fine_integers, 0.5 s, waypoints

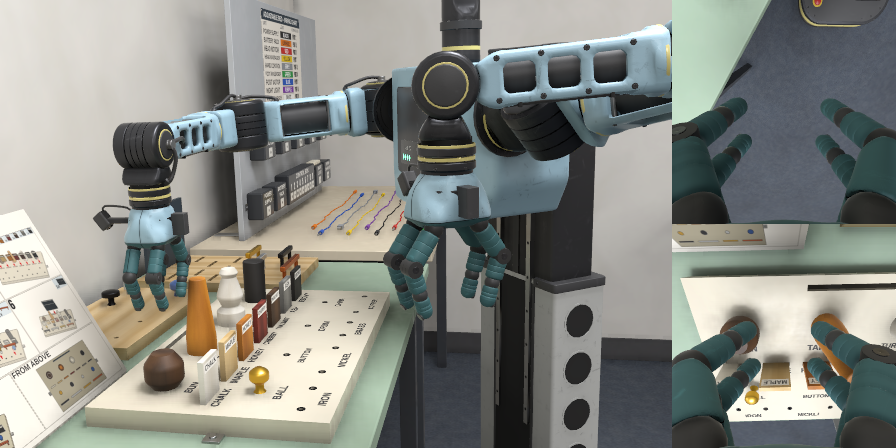R 544 -47 943, -2 -1 -100, -58 -82 2, 45, tips 19 -30 131, 19 30 131, -19 30 131, -19 -30 131. L 303 362 1013, 0 0 -100, -100 0 0, 60, tips 18 38 131, 19 -38 131, -19 -38 131, -19 38 131. Base. Camera 688 984 1238, -38 -91 -19, -92 39 -4
54443,-4669,94273,29803,-9496,-216,4457,1912,-3033,13125,1857,3043,13142,-1857,2991,13115,-1857,-2994,13113,30307,36151,101275,22216,-22130,6,6009,1837,3805,13108,1857,-3824,13077,-1857,-3823,13087,-1857,3795,13068,0,0,0

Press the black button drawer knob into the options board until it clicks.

58631,-25129,93313,29793,-9764,17,4518,1910,-3138,13132,1857,3056,13136,-1857,3027,13120,-1857,-3030,13118,30305,36128,101291,22223,-22137,-14,6013,1832,3807,13104,1857,-3880,13075,-1857,-3841,13088,-1857,3823,13069,-3,3,1
